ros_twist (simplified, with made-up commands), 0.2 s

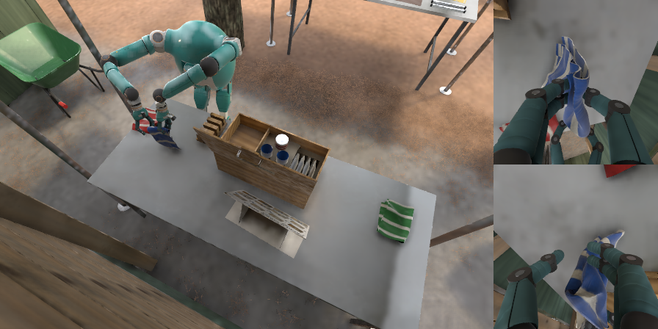R 573 -194 140, 35 18 -92, -87 43 -24, 34, tips 0 -26 145, 12 25 147, -12 25 146. L 579 -61 181, 29 -8 -95, 93 -21 30, 1, tips 0 11 146, 12 -7 147, -12 -7 146. Base. Camera 1354 647 1382, -47 -14 -87, -22 97 -3

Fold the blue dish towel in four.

right_twist: {linear: {x: 0.000, y: 0.000, z: 0.000}, angular: {x: 0.00, y: 0.00, z: 0.00}}
right_gripper: {position: 0.034}
right_thumb: {thumb_x: 0.000, thumb_y: 0.000, thumb_z: 0.000}
right_index: {index_x: 0.000, index_y: 0.000, index_z: 0.000}
right_middle: {middle_x: 0.000, middle_y: 0.000, middle_z: 0.000}
left_twist: {linear: {x: -0.007, y: -0.002, z: 0.144}, angular: {x: -0.03, y: -0.15, z: 0.00}}
left_gripper: {position: 0.000}
left_thumb: {thumb_x: 0.000, thumb_y: 0.000, thumb_z: 0.000}
left_index: {index_x: 0.000, index_y: 0.000, index_z: 0.000}
left_middle: {middle_x: 0.000, middle_y: 0.000, middle_z: 0.000}
cmd_vel: {linear: {x: 0.000, y: 0.000}, angular: {z: 0.00}}
